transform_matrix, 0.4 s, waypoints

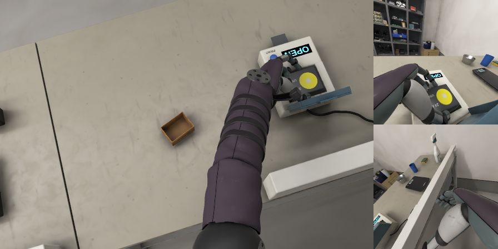R 534 14 240, 19 73 -66, 78 -52 -35, 114, tips 15 -24 137, 21 109 141, 4 109 141, -13 110 136, -28 111 118. L 673 399 72, 46 -58 -68, -79 -61 -1, 43, tips 17 -1 140, 16 -79 140, 7 -38 65, -10 -37 57, -23 -36 52. Camera 201 411 1009, 25 19 -95, 47 -88 -5
right matrix: 0.595 0.780 0.192 0.534 0.446 -0.519 0.729 0.014 0.669 -0.348 -0.657 0.240; gripper: 0.114; thumb: 0.015 -0.024 0.137; index: 0.021 0.109 0.141; middle: 0.004 0.109 0.141; ring: -0.013 0.110 0.136; little: -0.028 0.111 0.118
left matrix: 0.411 -0.789 0.456 0.673 -0.539 -0.614 -0.577 0.399 0.735 -0.008 -0.678 0.072; gripper: 0.043; thumb: 0.017 -0.001 0.140; index: 0.016 -0.079 0.140; middle: 0.007 -0.038 0.065; ring: -0.010 -0.037 0.057; little: -0.023 -0.036 0.052

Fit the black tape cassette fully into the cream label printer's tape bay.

right matrix: 0.594 0.781 0.193 0.534 0.446 -0.519 0.729 0.013 0.669 -0.348 -0.657 0.240
left matrix: 0.414 -0.785 0.461 0.673 -0.530 -0.619 -0.579 0.398 0.740 -0.005 -0.673 0.076; gripper: 0.051; thumb: 0.017 0.007 0.140; index: 0.016 -0.088 0.140; middle: 0.007 -0.038 0.067; ring: -0.010 -0.036 0.059
